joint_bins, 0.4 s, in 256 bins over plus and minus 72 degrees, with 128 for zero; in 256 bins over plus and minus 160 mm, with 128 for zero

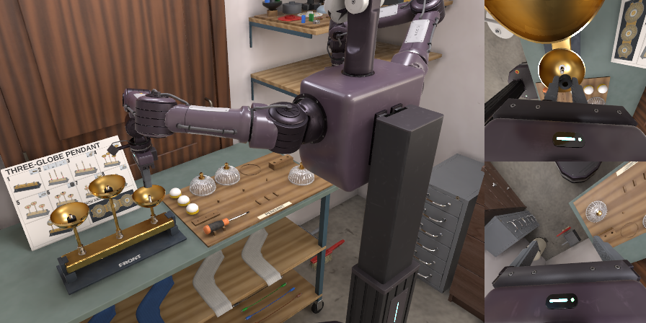R joints -24 129 23 109 -76 32 156, 423 -366 365, -7 -3 -100, 48 88 -6, 110. L joints 106 56 -119 76 -77 12 9, 531 424 238, 0 0 -100, 98 -17 0, 24. Torso joints 855. Base. Camera -579 797 933, 72 -49 -49, -58 -81 -4

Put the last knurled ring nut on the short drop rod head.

129 128 129 129 128 128 129 255 128 129 128 128 128 128 127 1 128 128 128 128
